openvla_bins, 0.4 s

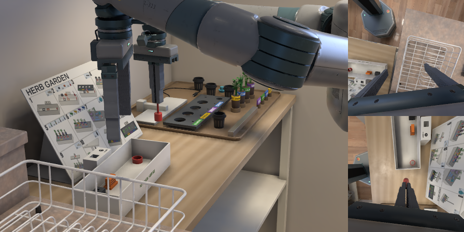R -49 -53 1671, 3 94 34, -85 -15 50, 4. L -106 9 1084, 2 94 33, -7 33 -94, 128. Base. Camera 697, -2 -94 -33

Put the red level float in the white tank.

93 178 113 127 102 119 0 128 128 128 128 128 128 255 128 128 128
